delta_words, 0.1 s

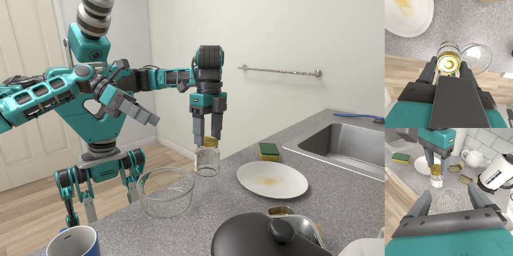R -114 186 568, 84 47 -26, -8 -37 -92, 88. L 39 244 576, -2 100 -10, -72 -8 -69, 58. Camera 409, 0 35 94, 100 1 0

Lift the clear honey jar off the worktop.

R right 17 down 10 near 5 tipaway 0 L left 5 up 22 near 4 tipnear 6 cw 14 tipright 1 close 10
